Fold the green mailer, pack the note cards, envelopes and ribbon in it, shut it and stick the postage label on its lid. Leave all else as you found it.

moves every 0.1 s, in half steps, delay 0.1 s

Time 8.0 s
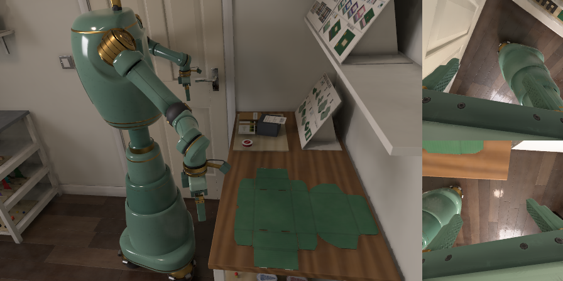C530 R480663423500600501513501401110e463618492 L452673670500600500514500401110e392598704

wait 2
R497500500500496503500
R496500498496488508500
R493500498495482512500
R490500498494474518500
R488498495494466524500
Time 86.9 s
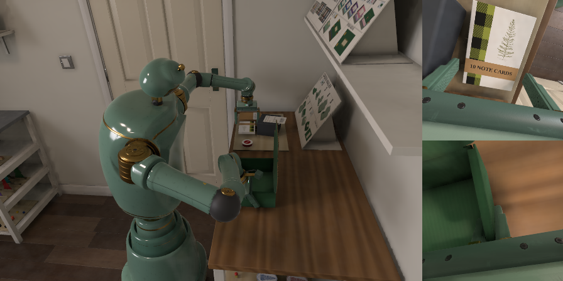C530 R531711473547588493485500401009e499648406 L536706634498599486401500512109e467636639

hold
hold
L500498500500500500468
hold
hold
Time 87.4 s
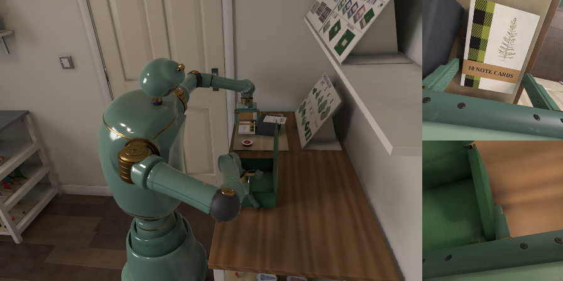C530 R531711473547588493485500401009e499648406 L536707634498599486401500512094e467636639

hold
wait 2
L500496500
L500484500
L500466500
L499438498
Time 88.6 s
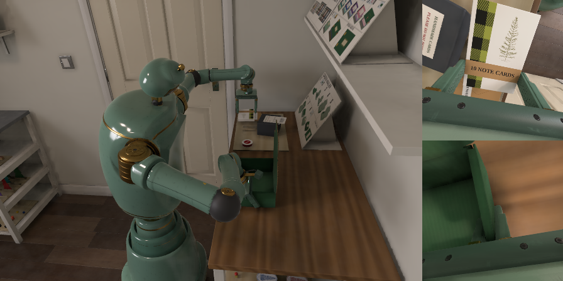C530 R531711473547588493485500401009e499648406 L536687634499599486401501512087e464635640

hold
hold
L498498473500486500500
L495498444500470500500
L493498417500456500500
L492500394498444501500
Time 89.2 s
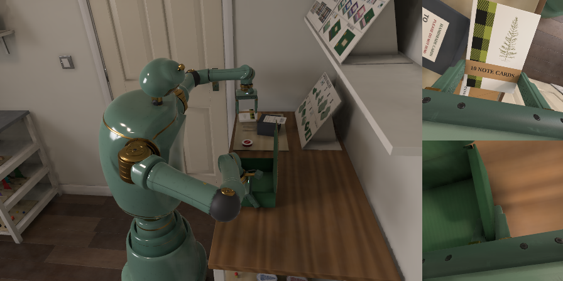C530 R531711473547588493485500401009e499648406 L536686628500599487400500501087e464635640

L490500383498440501500
L489500381499438498500
L489500381499436498500
L490498380497438500500
Re499506498 L490500380498438501500e561488483
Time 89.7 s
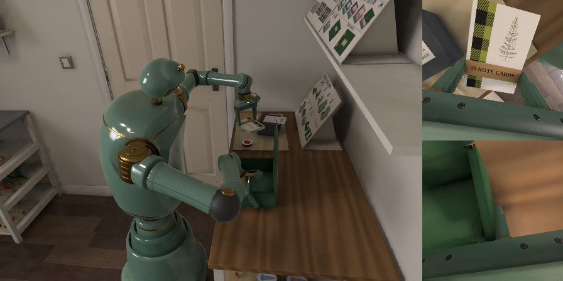C530 R531711473547588493485500401009e499648406 L533686597508599489416501446087e467634639

L490500383500438500500e576478475
L490496383499438498500e587476461
L490498383497438500500e598476446
L490500380497442500500e604470434
L492500381499450498500
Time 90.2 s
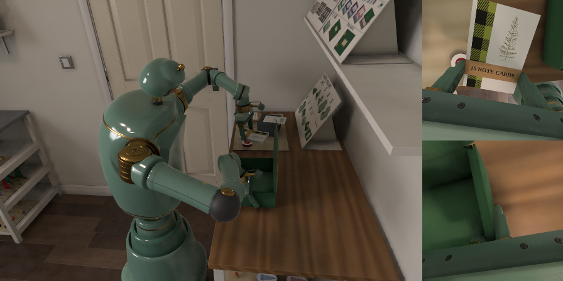C530 R531711473547588493485500401009e499648406 L531686565513599495460501408087e489629630

L491498377499468498500
L492498376499484498500
L492500376
L491502377
L491510387
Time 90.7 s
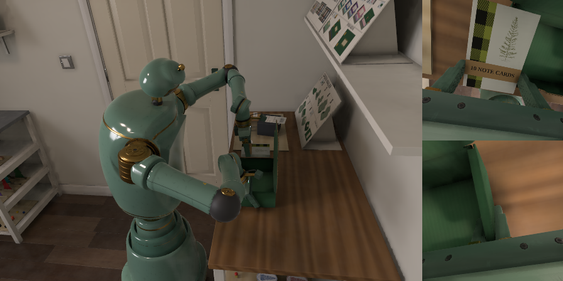C530 R531711473547588493485500401009e499648406 L529686531514599499487501401087e515620602

L494522406
L498542436
L503560463497500500500
L504570483
L505572493
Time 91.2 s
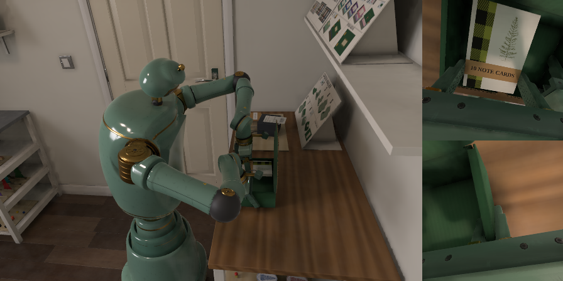C530 R531711473547588493485500401009e499648406 L528696509514599499487501401087e525624580

L506564498
L504552499
L504534502
L503520500500500500516
L500510500
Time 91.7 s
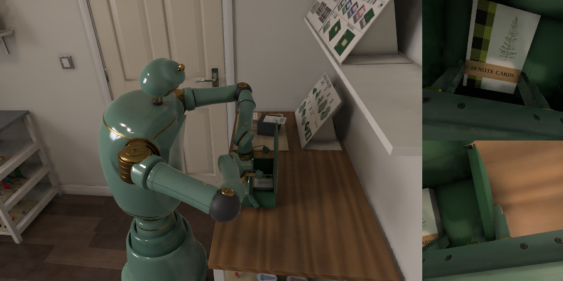C530 R531711473547588493485500401009e499648406 L529711508514599498487500401087e526635578

hold
hold
hold
hold
L500484500
L498464501
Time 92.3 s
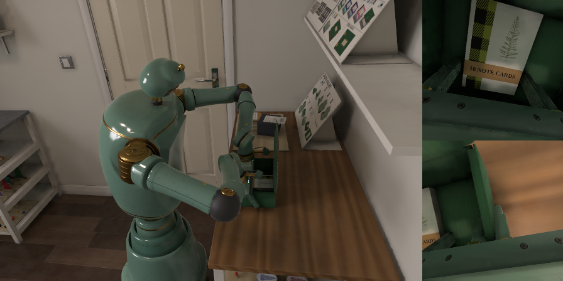C530 R531712473547588493485500401009e499648406 L529712509514599498487500401103e526636578

L495432504
L493408511
L495408528500500497500
L497422549500500497503
L506446581500500494500e466478586
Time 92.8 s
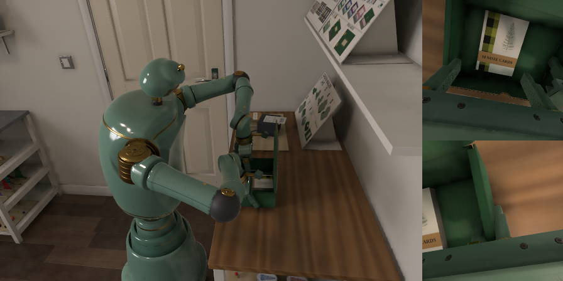C530 R531711473547588493485501401009e499648406 L528692513516599498487500401103e524622583

L514472606501500492505
L518486621499500490500
L521490624499500490506
L518492624501500492500
L516492622501500492500
